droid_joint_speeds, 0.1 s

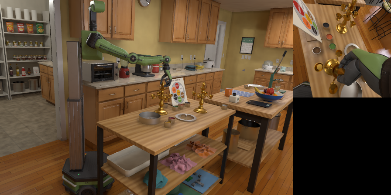R joints 64 3 33 -90 12, 665 -178 268, -50 13 -86, 83 -21 -51, 25, tips 14 26 124, 24 65 125, 6 67 125, -10 43 56. Torso joints 929. Base. Camera 219 -1988 640, 16 95 -26, 99 -15 5

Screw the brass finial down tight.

[-0.01, 0.01, 0.02, -0.01, 0.10, 0.90, 0.000, 0.000, 0.000, 0.000, 0.000, 0.000, 0.000, 0.000, 0.000, 0.000, 0.000, 0.000, 0.000, 0.000, 0.000, 0.00]
